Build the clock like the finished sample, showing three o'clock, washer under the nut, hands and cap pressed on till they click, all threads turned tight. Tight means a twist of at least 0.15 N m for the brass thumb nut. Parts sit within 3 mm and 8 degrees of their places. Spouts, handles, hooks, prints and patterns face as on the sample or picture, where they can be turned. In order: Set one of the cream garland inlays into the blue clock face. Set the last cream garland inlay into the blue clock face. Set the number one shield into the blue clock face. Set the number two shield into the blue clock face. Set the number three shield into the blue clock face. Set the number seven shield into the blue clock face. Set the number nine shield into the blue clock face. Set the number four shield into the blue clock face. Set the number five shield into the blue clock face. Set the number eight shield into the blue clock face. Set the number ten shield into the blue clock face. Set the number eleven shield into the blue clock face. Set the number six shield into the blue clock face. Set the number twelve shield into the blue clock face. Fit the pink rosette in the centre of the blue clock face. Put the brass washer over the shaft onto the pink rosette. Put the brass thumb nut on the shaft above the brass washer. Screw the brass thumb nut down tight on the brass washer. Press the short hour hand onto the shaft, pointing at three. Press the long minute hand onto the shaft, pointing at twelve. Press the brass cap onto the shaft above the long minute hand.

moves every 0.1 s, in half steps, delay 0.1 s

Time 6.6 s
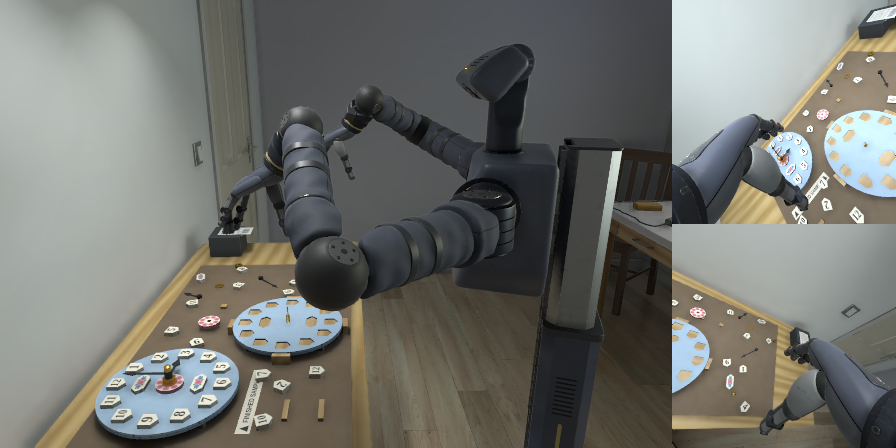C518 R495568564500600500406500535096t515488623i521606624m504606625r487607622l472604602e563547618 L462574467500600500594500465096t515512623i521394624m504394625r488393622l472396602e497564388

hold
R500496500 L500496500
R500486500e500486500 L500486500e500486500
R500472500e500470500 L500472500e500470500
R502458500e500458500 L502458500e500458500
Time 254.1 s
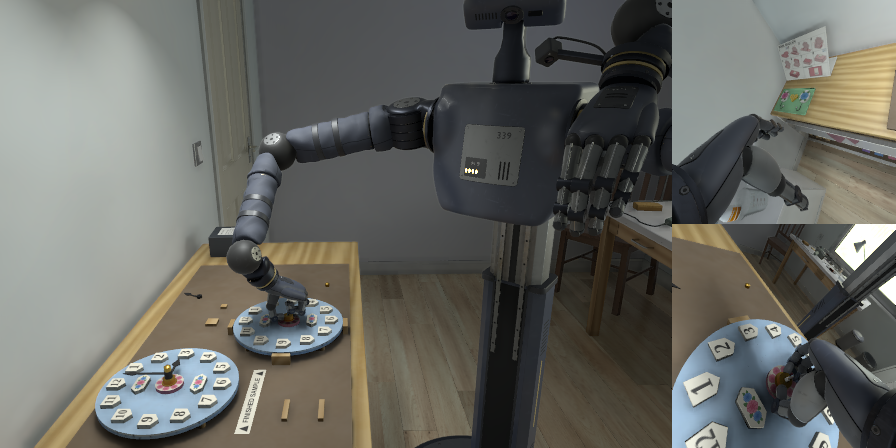C518 R468643502496600507587500549009t518529607i518563608m507544569r490540561l479540555e463549544 L568540376500600500566500575096t515512623i521394624m504394625r488393622l472396602e655531381

R496500499500608502500
R496500501498608500500m500500497r500501497l500500498
R496500501498608500500
R496500501500606500500e525474577
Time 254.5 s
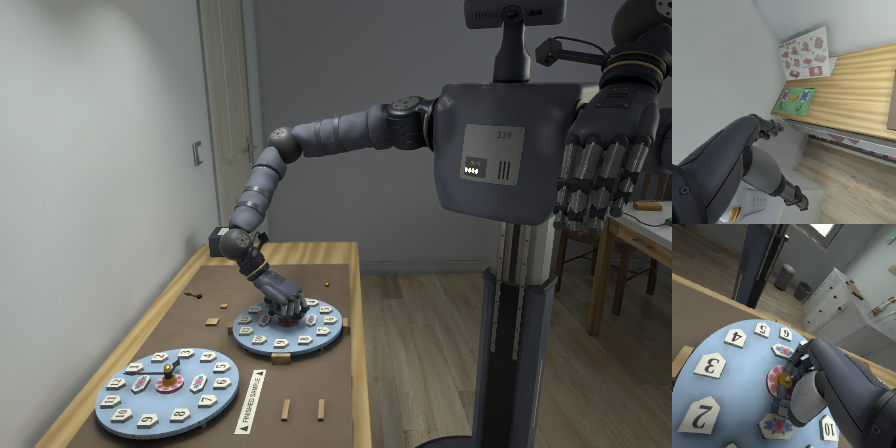C518 R468643502504600508592500461009t517529607i518563608m507544565r490541558l479540552e466548558 L568540376500600500566500575096t515512623i521394624m504394625r488393622l472396602e655531381

R496500501500598502500t501505497m500501498r499501499l500501499
R495500503498576502500
R496500501498550502500
R498500502500524502500t500505498r500502499l500501500
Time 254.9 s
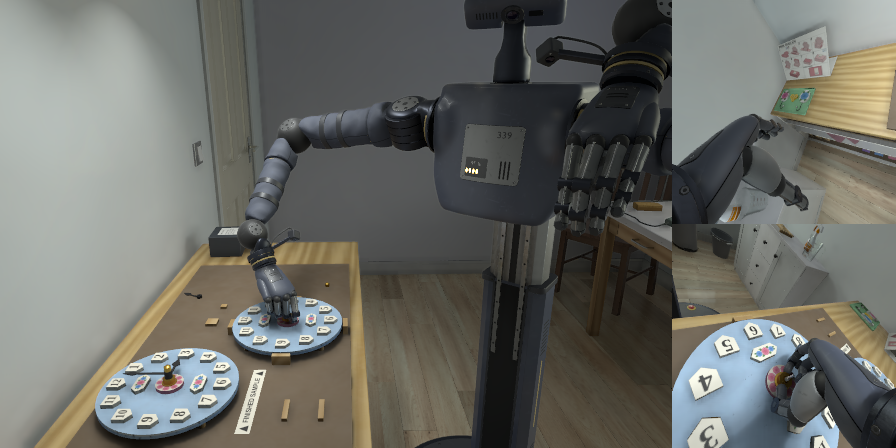C518 R468643502507600504554500416009t518530607i518563608m507545563r490542556l478541551e471543572 L569540376500600500566500575096t515512623i521394624m504394625r487393622l472396602e655531381

hold
R498500500500500500500
hold
hold
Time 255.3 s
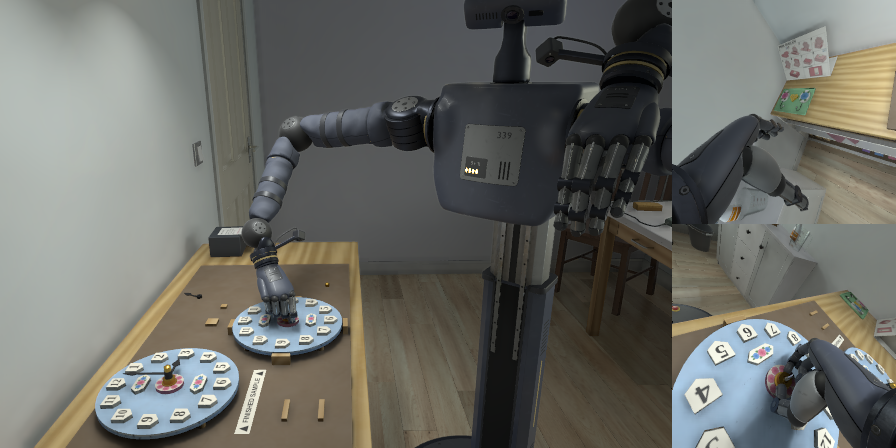C518 R468643502508600504543500410009t519530607i518563608m507545563r490543556l478542551e472543575 L569540376500600500566500575096t515512623i521394624m504394625r487393622l472396602e655531381

Rt500504498i501494497
R498498502t500501499i500498499
Rt500499500i500501500
R498498500500494502500t500497500i500502500
R500500500500480502500t500496501i500503500
R502500498500462500500t500497500
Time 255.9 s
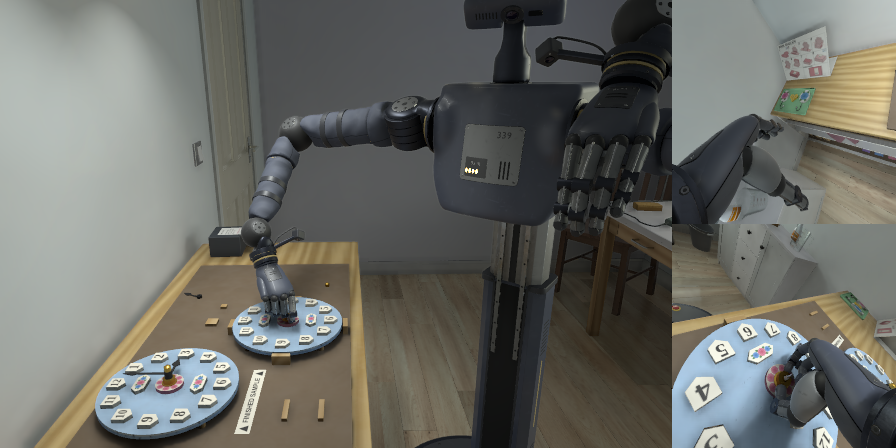C518 R467643502507600504545500411012t519528607i517566609m507545563r490543556l478542551e472542575 L569540376500600500566500575096t515512623i521394624m504394625r487393622l472396602e655531381

R502502498500434500500
R503502496500408500500t499500499i499501499m500499503r500498502l500499502e473520434
R505502497500396500500i500501499m500499507r500499504l501498503
R504500499502392500500m500498507r500498507l501498505
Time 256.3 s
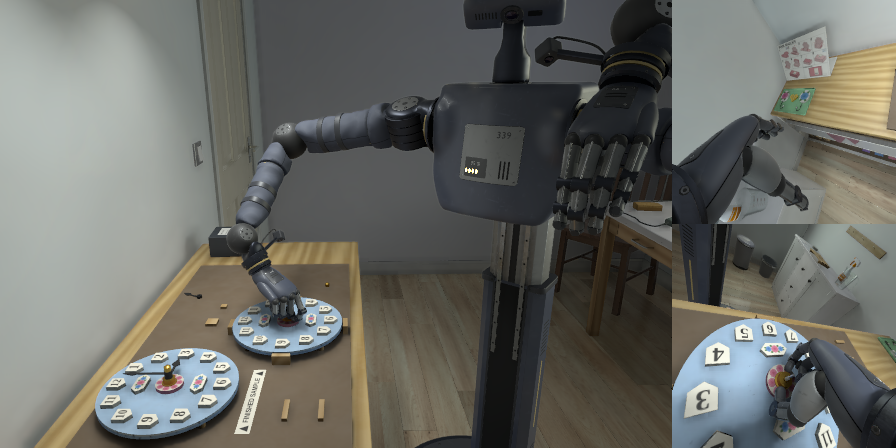C518 R468643502504600506585500447015t518526606i517568608m507544565r490542557l478541552e468546566 L568540376500600500566500575096t515512623i521394624m504394625r488393622l472396602e655531381

R504500501502390500500m500500506l500500504e478512417
R504498501500390500500m500500505r500500504l500500502
R504500503500390500500i500499500r500500502l500500502
R504500503502392502500r500500502e490500437
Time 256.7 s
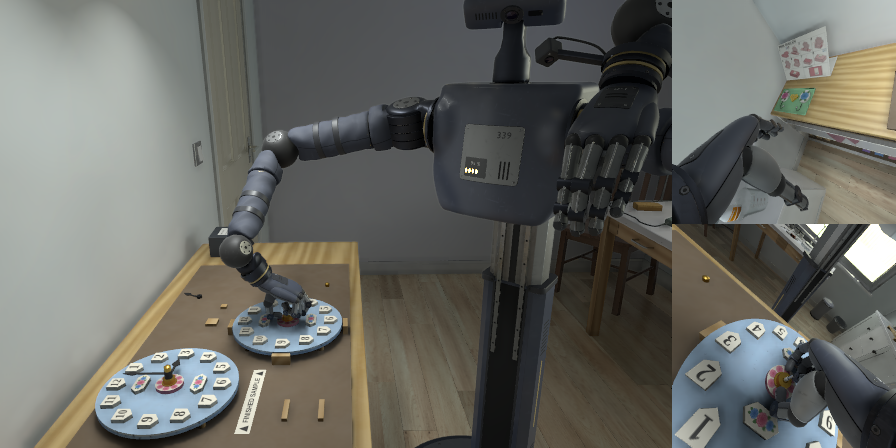C518 R468643502499600507597500524015t518526606i517568608m507543573r490541563l478540556e464549550 L568540376500600500566500575096t515512623i521394624m504394625r487393622l472396602e655531381

R502500502502394502500l500500502
R502500502502400500500t499500500i500496500r500499502l501499502
R504500503502422500500i500495500
R502498500500448500500
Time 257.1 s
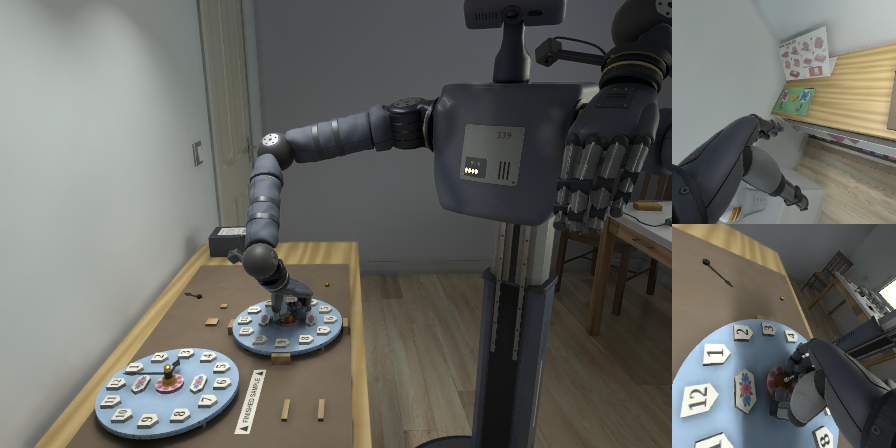C518 R468643502494600504554500584013t518526606i517565608m507543574r490540565l479539559e462549539 L568540376500600500566500575096t515512623i521394624m504394625r488393622l472396602e655531381

R502500502500474500500i501495500
Ri501495500
Ri500499500
R500500500500504500500t500503499i500499499
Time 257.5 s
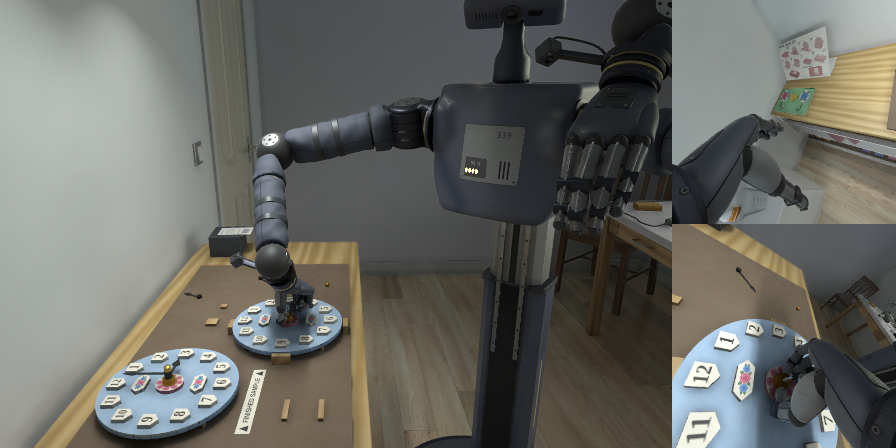C518 R469643502493600503539500592011t517526606i518561608m507543574r490540566l479539559e462549538 L568540376500600500566500575096t515512623i521394624m504394625r488393622l472396602e655531381

R500500498500516500500t500506498i500497497m500500497r500500497l500501498
R500500498500534500500t500507498i501495497l501500497
R500500500500562500500m500500497r500500497e500498512
R500500500500584500500t501502499i501496498m500500497r500500497l501500497
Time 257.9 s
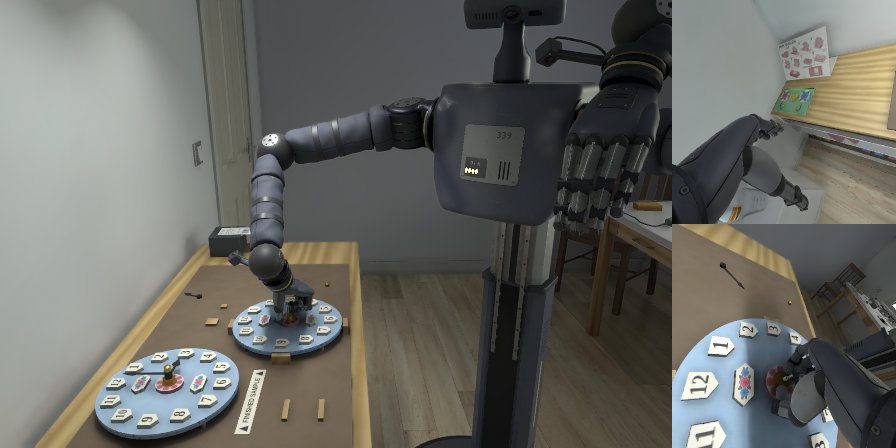C518 R469643502494600504555500583009t517529606i518562608m507543571r490540563l479539557e462549538 L568541375500600500566500575096t515512623i521394624m504394625r488393622l472396602e655531381

R498500500500598500500i501495498m500500497r500500497
R498500502500604500500t501503498i501494497m500500497r500500497l500500498
R496500501500606500500i501493497m500500497r500500497l500500498
R496500501500606500500m500500497l500500498e511490565
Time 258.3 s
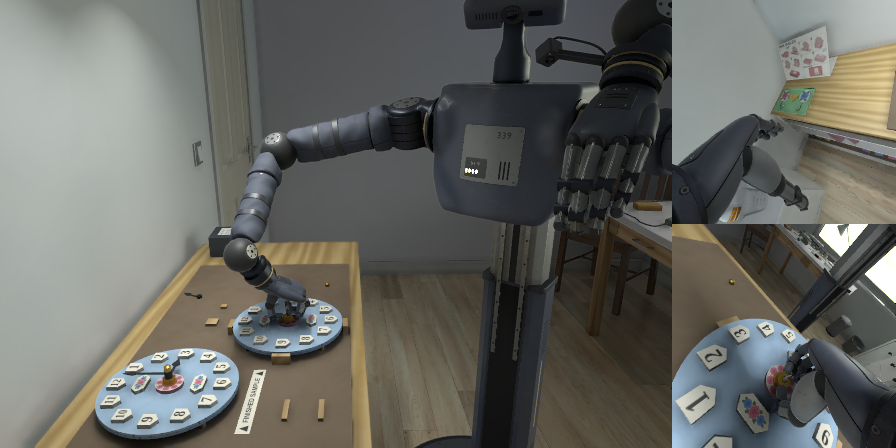C518 R469643501497600508594500535009t517529606i518562608m507543568r490540561l479539555e463549546 L568541375500600500566500575096t515512623i521394624m504394625r488393622l472396602e655531381

R495500503500606500500i501494497m500500497r500501497l500501498
R495500503498604500500m500500497
R497500504498602500500
R497500504500596500500i501493497m500501498r499501499l500501499
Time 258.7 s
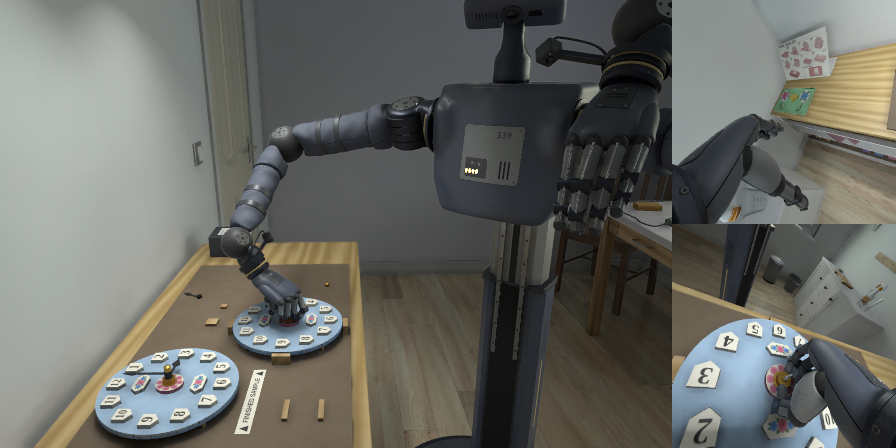C518 R468643501504600507587500451009t517530606i518563608m507544564r491541557l479540552e466547561 L568541376500600500566500575096t515512623i521394624m504394625r488393622l472396602e655531381

R497500504500574500500
R499500504498550502500
R500500502498526502500m500501500r500502499l500501499
R500500502
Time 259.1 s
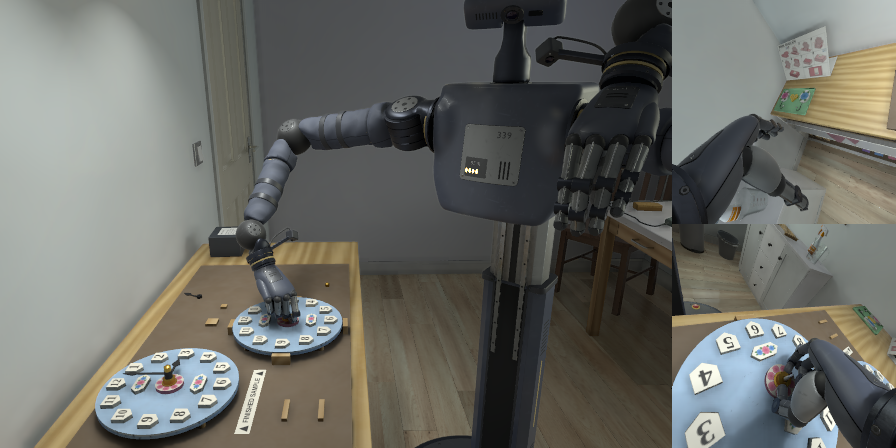C518 R468643502506600504555500416009t517530606i518563608m507545563r490541557l478541551e471544572 L569540376500600500566500575096t515512623i521394624m504394625r488393622l472396602e655531381

hold
R500500502500500500500
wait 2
Rt501501499i501496498
R500498502t499500500i500499500
Rt500498500i500501500
R500498500500498500500t500497500i500503500
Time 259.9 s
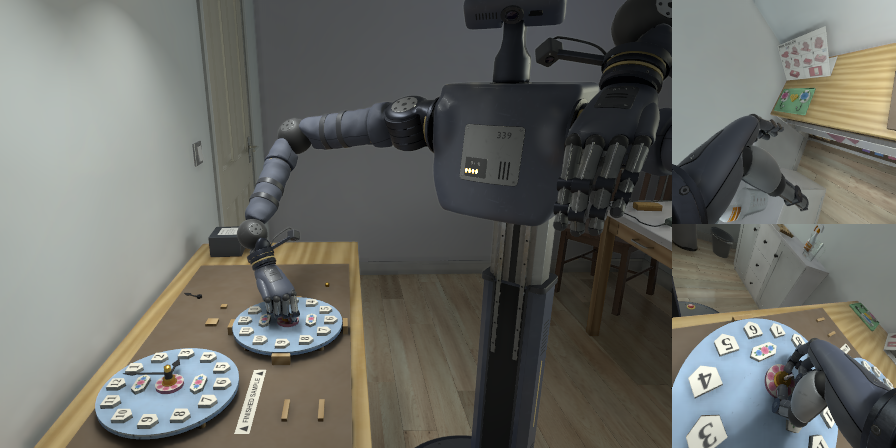C518 R468643502507600504554500416010t516530606i518564609m507545563r490543556l478542551e471544573 L568540376500600500566500575096t515512623i521394624m504394625r488393622l472396602e655531381

R500500500500486500500t501496500e492498486
R500500498500468500500t500498500
R502500498500440500500
R504502499500414500500i499501500m500499505r500499502l500499501
